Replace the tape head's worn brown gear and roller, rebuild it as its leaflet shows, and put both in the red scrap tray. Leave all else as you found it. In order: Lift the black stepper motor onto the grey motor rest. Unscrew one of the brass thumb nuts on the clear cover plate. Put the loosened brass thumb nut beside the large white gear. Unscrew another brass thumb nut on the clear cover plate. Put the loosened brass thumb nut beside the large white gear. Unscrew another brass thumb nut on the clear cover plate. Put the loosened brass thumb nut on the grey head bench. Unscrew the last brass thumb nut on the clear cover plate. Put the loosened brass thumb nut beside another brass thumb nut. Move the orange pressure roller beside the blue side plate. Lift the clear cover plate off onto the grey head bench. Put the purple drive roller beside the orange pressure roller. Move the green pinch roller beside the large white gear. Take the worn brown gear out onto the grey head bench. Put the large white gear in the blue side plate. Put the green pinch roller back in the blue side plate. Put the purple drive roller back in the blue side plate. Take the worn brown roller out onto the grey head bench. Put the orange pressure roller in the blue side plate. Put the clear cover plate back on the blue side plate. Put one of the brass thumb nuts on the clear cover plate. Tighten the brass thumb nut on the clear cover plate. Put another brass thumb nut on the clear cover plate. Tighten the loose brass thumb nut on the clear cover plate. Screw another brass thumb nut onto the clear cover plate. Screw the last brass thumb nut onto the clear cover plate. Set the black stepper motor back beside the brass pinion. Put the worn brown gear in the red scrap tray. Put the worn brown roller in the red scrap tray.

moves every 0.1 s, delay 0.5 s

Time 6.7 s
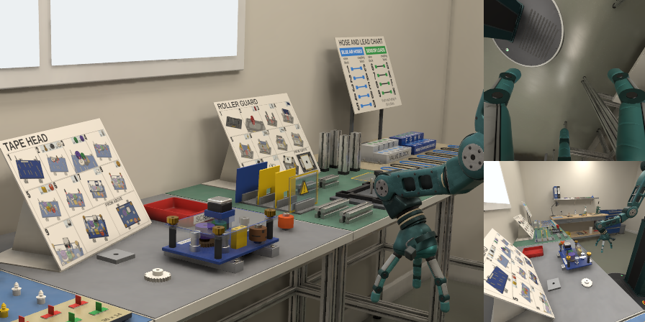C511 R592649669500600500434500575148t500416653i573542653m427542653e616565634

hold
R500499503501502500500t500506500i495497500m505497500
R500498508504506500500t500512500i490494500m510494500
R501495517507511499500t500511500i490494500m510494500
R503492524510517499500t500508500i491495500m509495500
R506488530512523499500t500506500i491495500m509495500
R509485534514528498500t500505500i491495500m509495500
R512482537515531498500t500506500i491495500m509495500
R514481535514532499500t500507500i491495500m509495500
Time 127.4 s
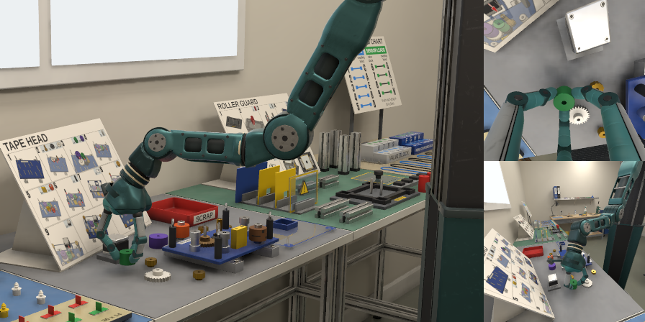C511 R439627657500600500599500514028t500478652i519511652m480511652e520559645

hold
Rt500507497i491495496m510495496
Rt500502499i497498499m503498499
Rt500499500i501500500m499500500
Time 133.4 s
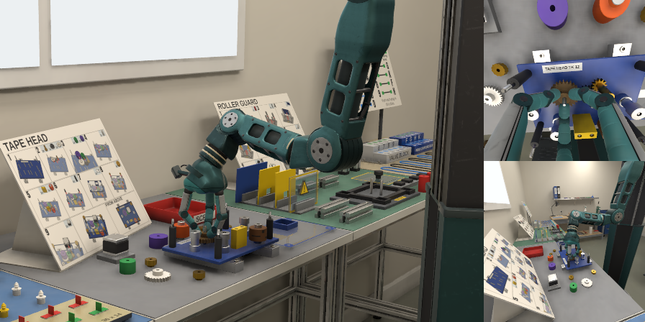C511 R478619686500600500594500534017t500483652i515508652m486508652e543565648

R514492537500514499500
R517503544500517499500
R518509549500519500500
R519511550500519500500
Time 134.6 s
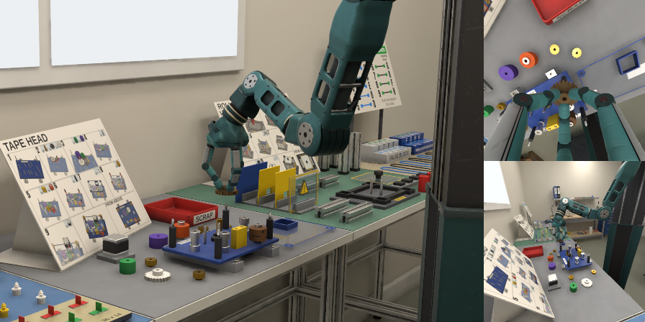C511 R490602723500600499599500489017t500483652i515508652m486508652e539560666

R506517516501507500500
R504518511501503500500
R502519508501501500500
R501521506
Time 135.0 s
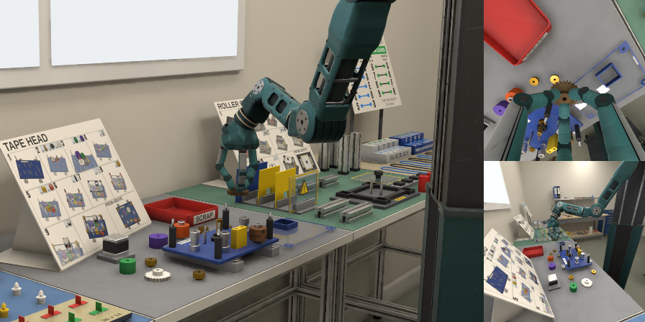C511 R497607743500600499593500464017t500483652i515508652m486508652e539555677

R501522502
R500522501
R500522500
R500521499
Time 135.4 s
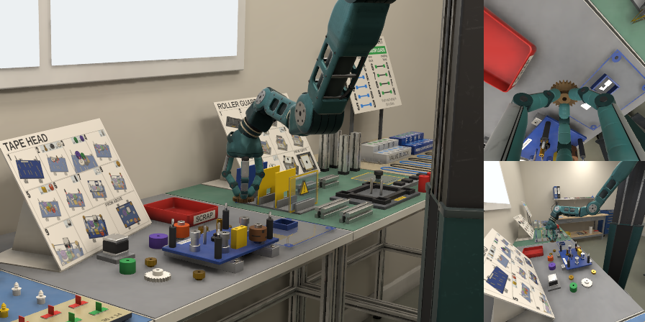C511 R500614752500600499589499453017t500483652i515508652m486508652e538552682

R500516499
R500511500
R500506500
hold
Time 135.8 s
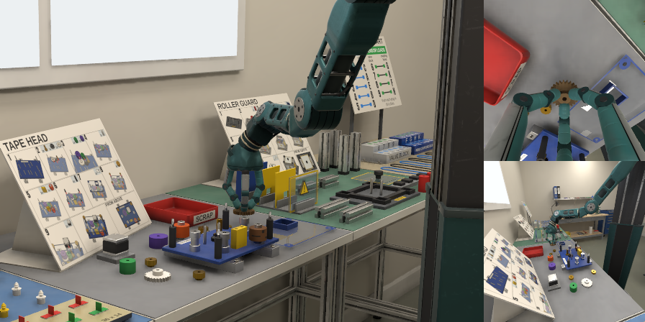C511 R500623754500600500588500453017t500483652i515508652m486508652e538550685

hold
hold
hold
R500501500
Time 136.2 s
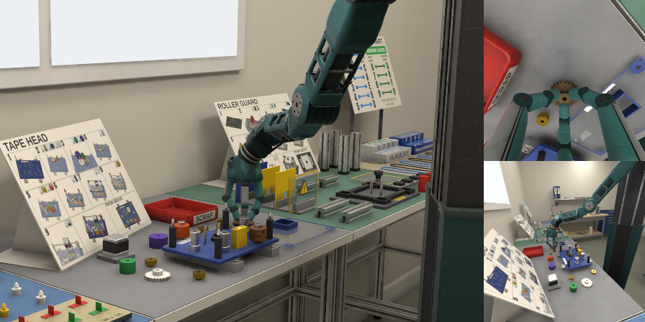C511 R500630753500600500588500453017t500483652i515508652m486508652e537548687

R499502500
hold
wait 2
R500501500t500504499i495497498m505497498
R500500499t500499500i499500500m501500500
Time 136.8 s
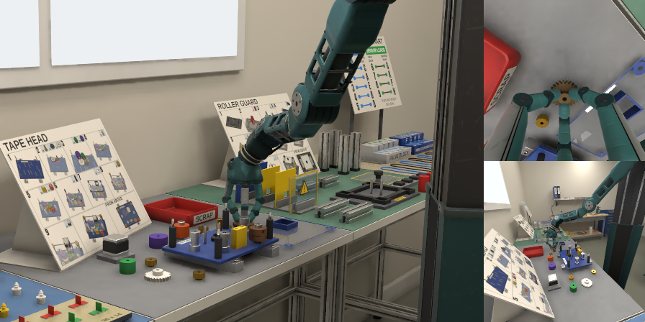C511 R500630753500600500588500453017t500484652i515508652m486508652e537548688

Ri501500500m499500500
Rt500499500i501501500m499501500
Rt500498500i502501500m498501500
Rt500497500i502501500m497502500
Rt500496500i503502500m497502500
R500499500t500498500i502501500m499501500
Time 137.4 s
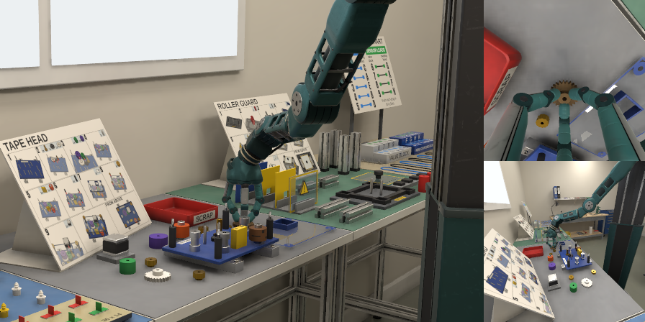C511 R500630753500600500588500453018t500483652i515509652m485509652e537548688

R500492500
R500481501
R500469501
R500460499m499500500
R497458493
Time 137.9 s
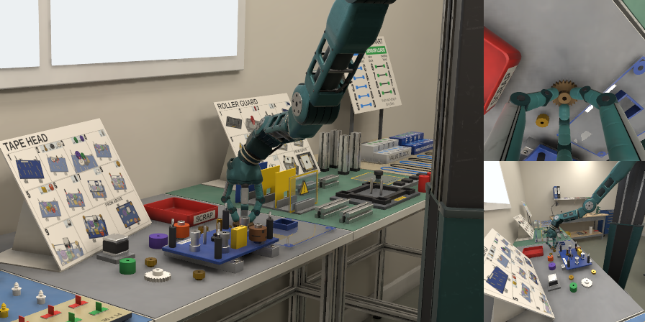C511 R500630753500600500588500453024t500479652i517510652m482510652e537548688

R493459485500499500500
R486470471499495500500
R480482459499491500500
R476492451499489499500
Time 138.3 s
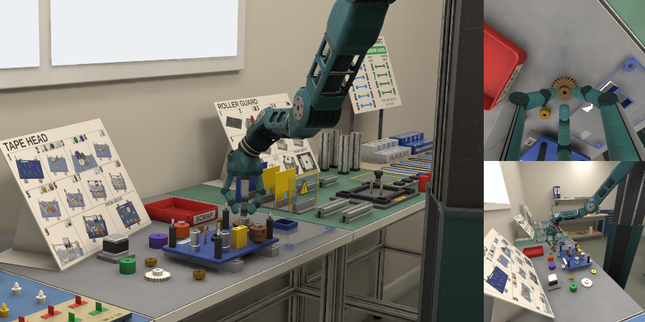C511 R500623754500600500588500453026t500479652i519511652m482510652e538550685

R475497448500490499500
R475500448500490500500
R475501448499490500500
R475500449499490500500
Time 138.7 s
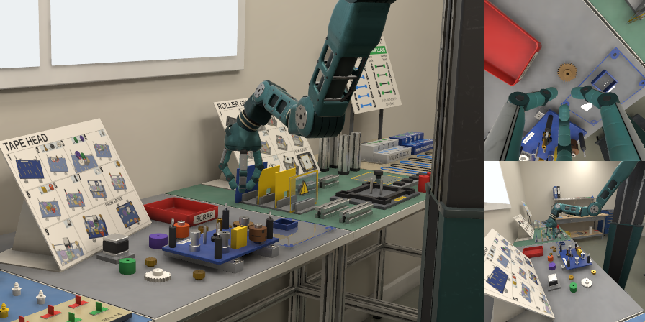C511 R497607747500600501590501456026t500478652i519511652m481511652e538554678

R476500449499490500500
R476500449499490501500
R475499449499490501500
R475499449499490500500
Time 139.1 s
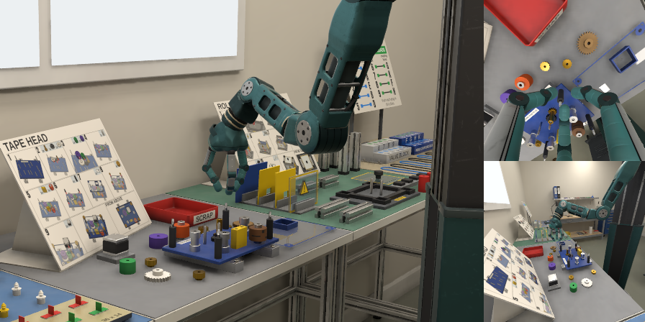C511 R488605726500600501595500469026t500478652i519511652m481511652e539561665

R476500449499491500500
R476500448499491500500
R476500449500490500500
R475499449500490501500
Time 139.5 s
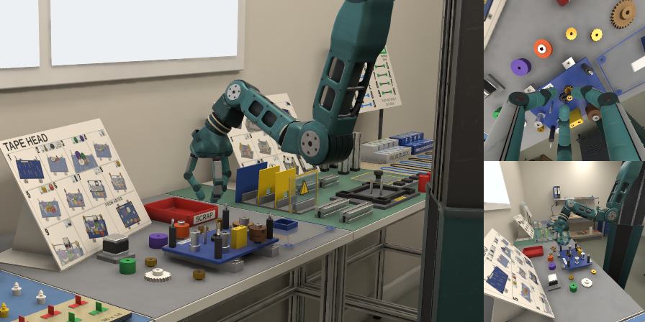C511 R479605704500600501599500484026t500478652i519511652m481511652e540564654

R475499449499490501500
R477502452499491500500
R480505458499491500500
R484512467499493500500
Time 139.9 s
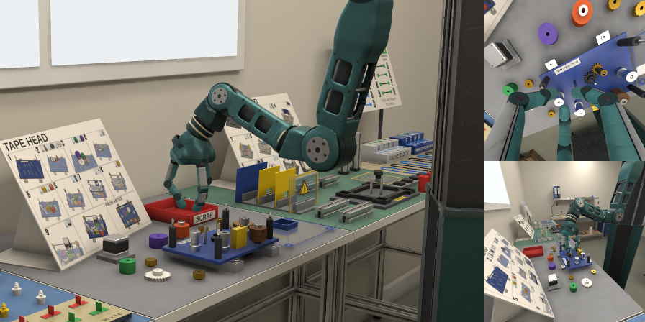C511 R470604682501600500600499497026t500478652i519511652m481511652e540565647

R489519477499495501500
R494525486
R497528492
R499528497
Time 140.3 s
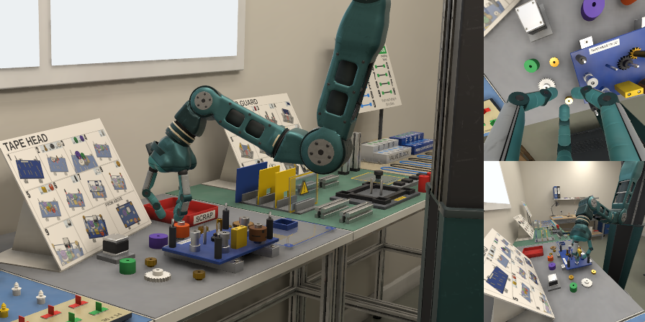C511 R461604660500600501599499512026t500478652i519511652m481511652e538565643

R500526499
R500520500
R500514500
R500507500
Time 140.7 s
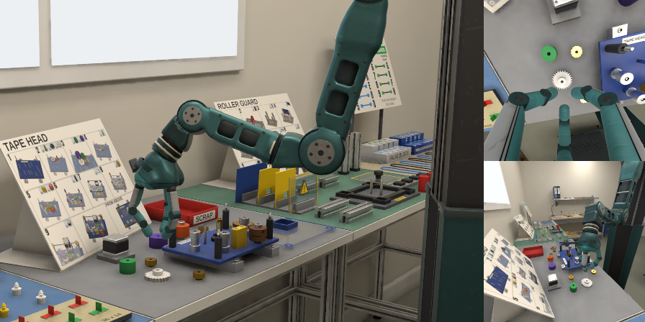C511 R456612649500600500598500519026t500478652i519511652m481511652e537565641

hold
hold
hold
hold
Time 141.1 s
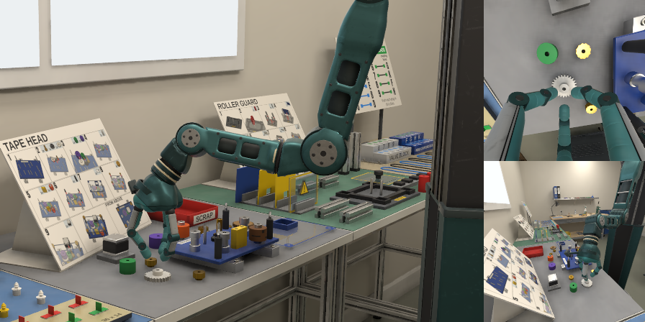C511 R456622648500600500598500519026t500478652i519511652m481511652e538565640

hold
hold
R500499500
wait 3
R500509500
R500516500
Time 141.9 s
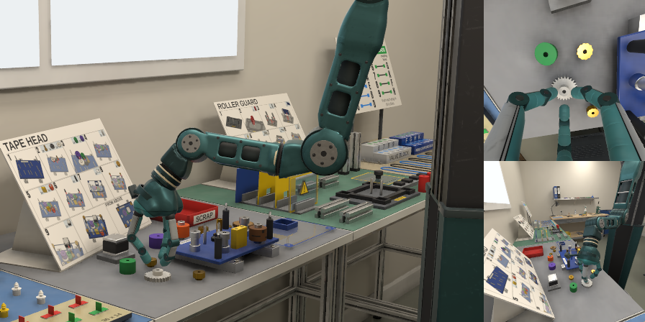C511 R456624648500600500598500519026t500478652i519511652m481511652e538565640

R500517500
R499512500
R500506500
hold
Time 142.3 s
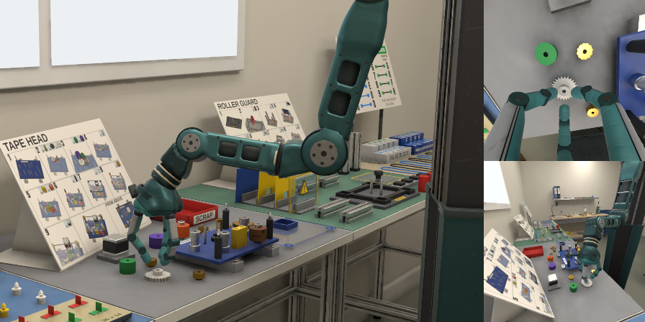C511 R456624648500600500598500519026t500478652i519511652m481511652e538565640

hold
R500501500t500499501i501500501m499500501
Rt500501501i499499501m501499501
Rt500504501i497498501m503498501
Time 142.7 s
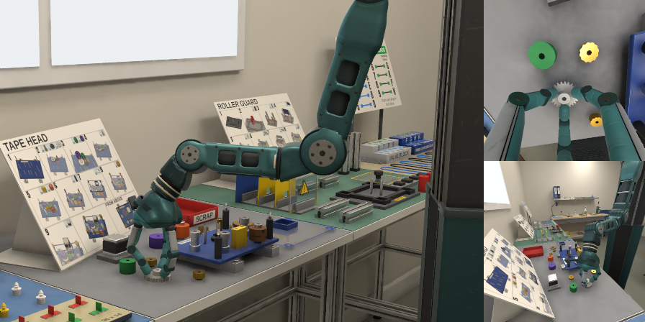C511 R455630648500600500598500519026t500479652i518511652m481511652e537565640

Rt500505500i496498500m504498500
Rt500506500i495497500m505497500
Rt500501500i495497500m505497500
Rt500503498i497498498m504498498
Rt500506496i493496495m508496495
Rt500510495i489494493m511494493
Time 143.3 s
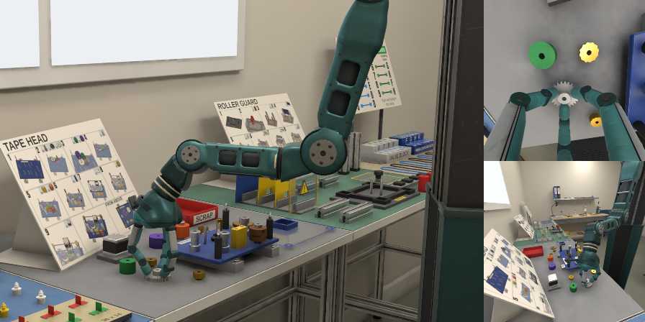C511 R456630648500600500598500519024t500480653i518510653m482510653e537565640

hold
Ri490494495m510494495
hold
hold
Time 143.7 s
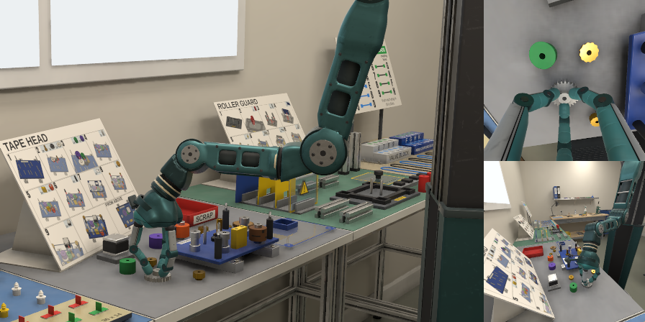C511 R456630648500600500598500519018t500482653i515509653m485509653e537565640

R501492501
R501482502
R503471505
R507466510
R514465520
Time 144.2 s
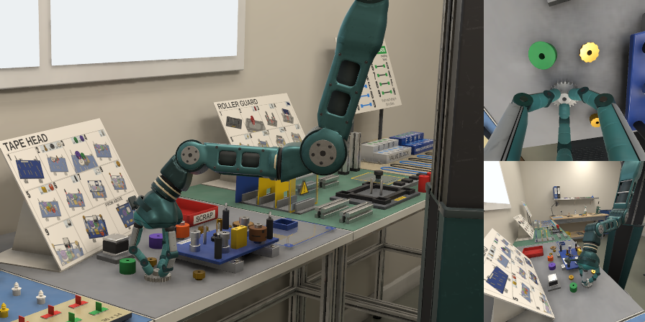C511 R456630648500600500598500519016t500484652i514508652m486508652e538565640

R519467529
R523471536500499499500
R524474539
R525476540
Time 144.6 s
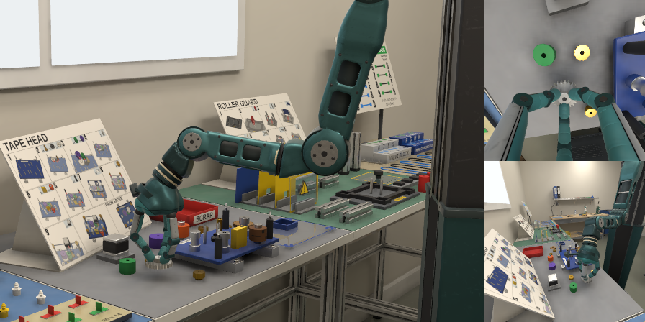C511 R456622650500600500598501519016t500484652i514508652m486508652e539565640

R525477540
R524481537501499499500
R521488533
R517501526
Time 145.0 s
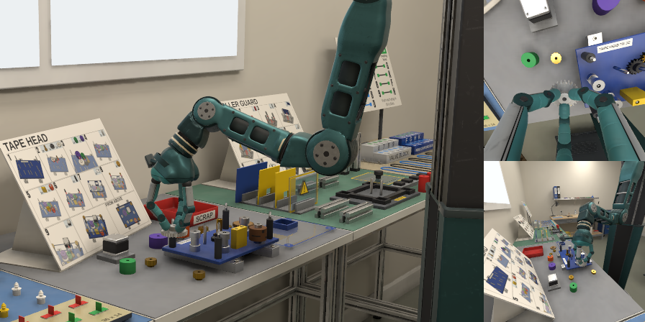C511 R464608663499600500598501520016t500484652i514508652m486508652e541566642

R512513519
R507520511
R503521505
R501518501
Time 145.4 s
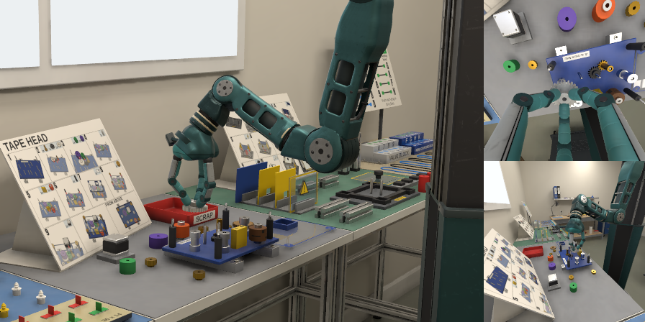C511 R474600679500600500598500521016t500484652i514508652m486508652e542565646

R500512500
R500506500
hold
hold
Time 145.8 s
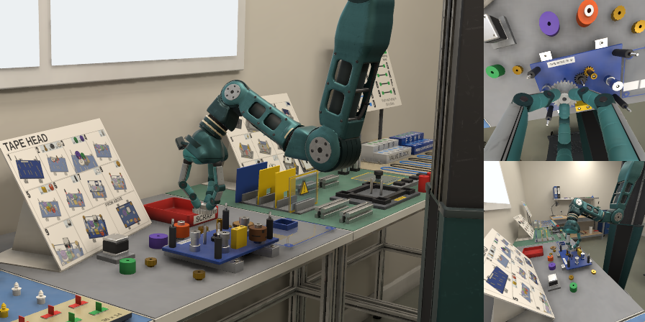C511 R478605686500600500598500521016t500484652i514508652m486508652e543565648

hold
R500505499
R500512499
R500516500
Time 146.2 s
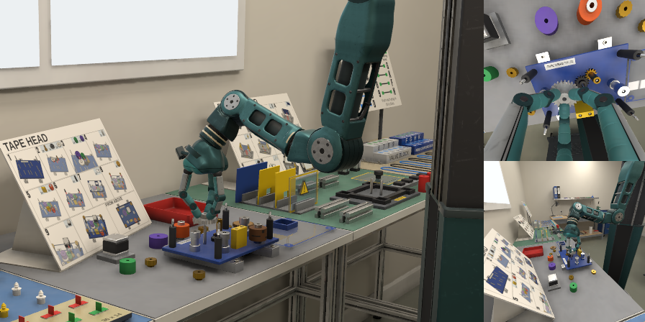C511 R478610686500600500598500521016t500484652i514508652m486508652e544565647

R500516500
R500516500
R500516500
R500513500500498500500
R500509500500495501500
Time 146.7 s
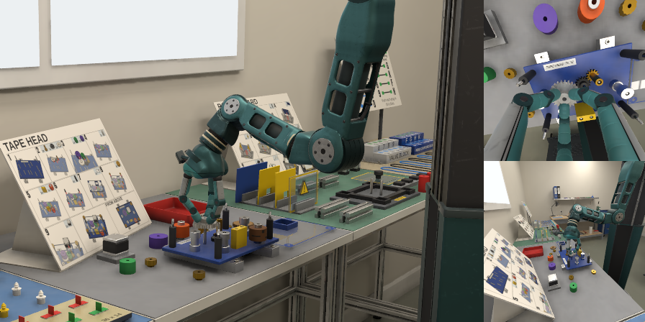C511 R478613686500600500598499521016t500484652i514508652m486508652e544565647

R500504500500492501500
R500502500500489500500
R500501500500488500500
R500501500500489500500
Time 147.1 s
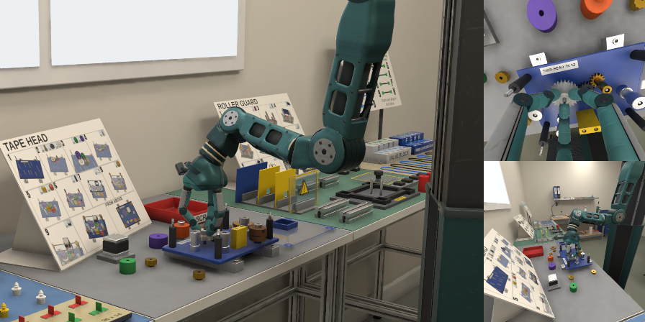C511 R478620686501600500598499521016t500484652i514508652m486508652e545566647

R500502500500491500500
R499501500500493500500
R500503500500495500500
R500504500
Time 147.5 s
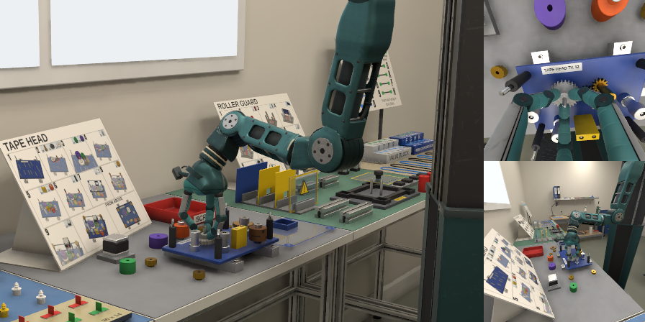C511 R478621686500600500594500533016t500484652i514508652m486508652e544565647

R500503500
hold
hold
Rt500504499i495497498m505497498
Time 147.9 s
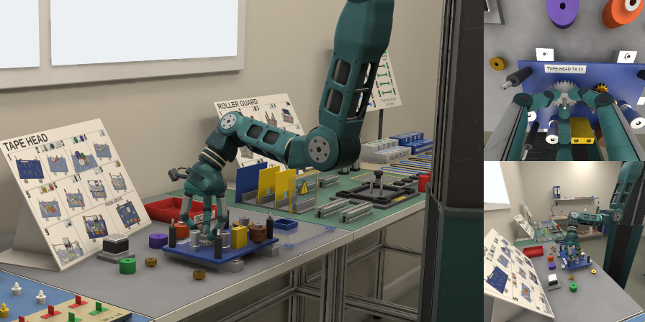C511 R478622686500600501590500545016t500484652i514508652m485508652e542565649

R500500500t500499500i499500500m501500500
Ri501500500m499500500
R500500500t500499500i501501500m499501500
Rt500498500i502501500m498501500
Rt500497500i502501500m497501500
Rt500496500i503502500m496502500
hold
Rt500501500i500500499m500500499
R500494500t500495500i504502500m496502500
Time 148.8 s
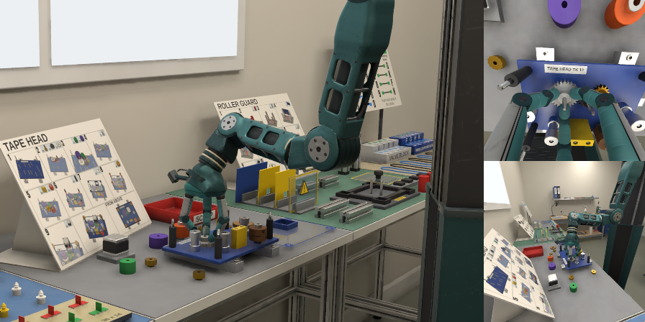C511 R478623686500600500589500546020t500482652i516509652m484509652e542565649

R500484500t500492500i507504500m494504500
R497472498
R492464495
R481465488
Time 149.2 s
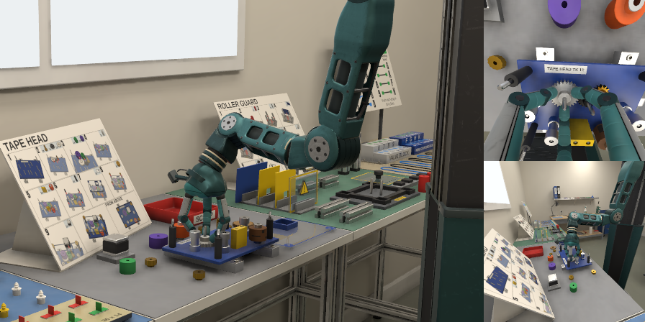C511 R478623686500600500589500546027t500478652i519511652m481511652e542565649

R468475479
R458486471499501499500
R453495468
R453500468
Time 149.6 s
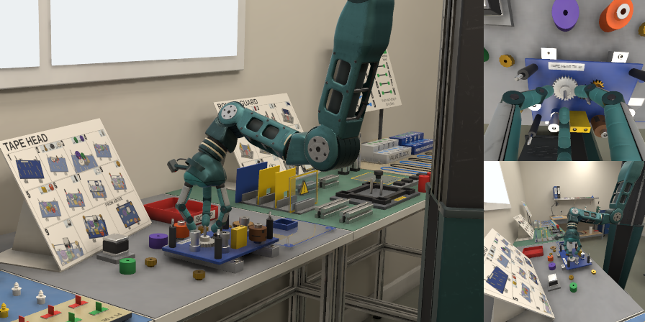C511 R477614686499600501589500546041t500471652i525514652m476514652e542565649

R454501468
R457504471500501501500
R464509475
R473516481
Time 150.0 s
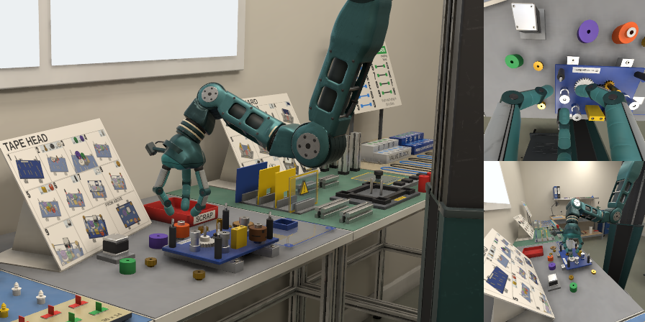C511 R464605676501600500589499545042t500470652i526515652m475515652e535563650

R482522488
R490526494
R495527497
R498523499
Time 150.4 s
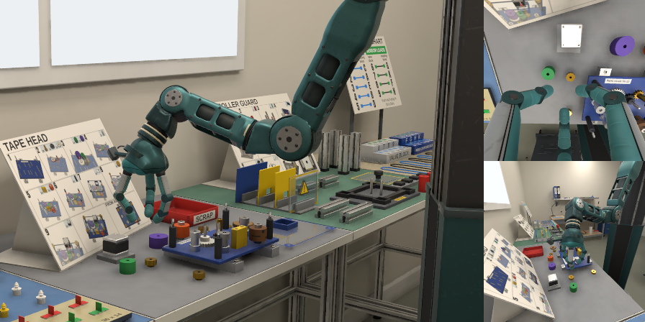C511 R446606662501600500590499544042t500470652i526515652m475515652e524560649

R500516500
R501509500
R501504500
hold
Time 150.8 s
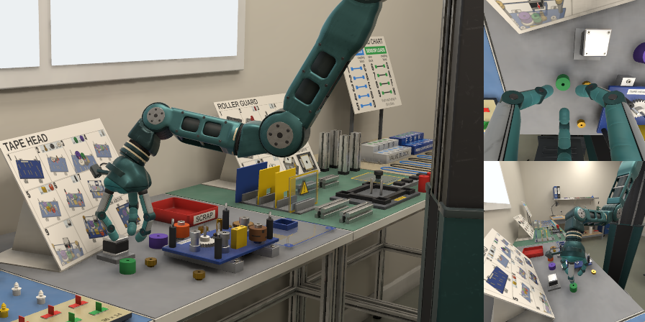C511 R439616657501600500590499544042t500470652i526515652m475515652e518558647

hold
R500501500
R499506500
R499513500
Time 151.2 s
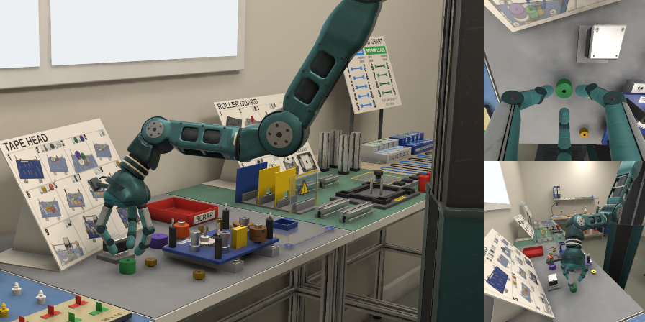C511 R439622657500600500590500544042t500470652i526515652m475515652e518558647

R499516500
R500516500
R500512501
R500508501
R500504500
